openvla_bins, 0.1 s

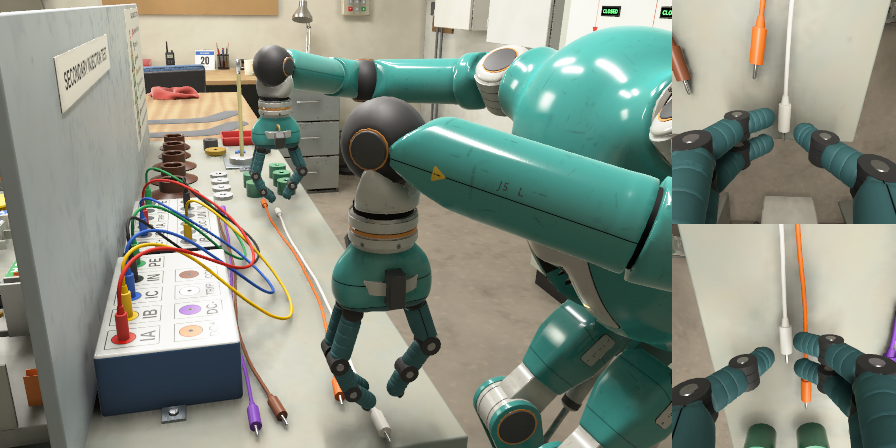R -110 -61 1154, 1 94 35, -97 9 -22, 14, tips 0 -16 145, 12 15 147, -12 15 147. L 42 153 575, 1 94 34, 97 -9 23, 14, tips 0 16 145, 12 -15 147, -12 -15 146. Base. Camera 1189, 1 -94 -34

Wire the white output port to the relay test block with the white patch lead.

128 133 129 127 129 129 20 128 130 127 128 126 127 128 126 127 128 133 130 128 128 128 21 128 126 127 128 130 127 128 129 127 128 128 128
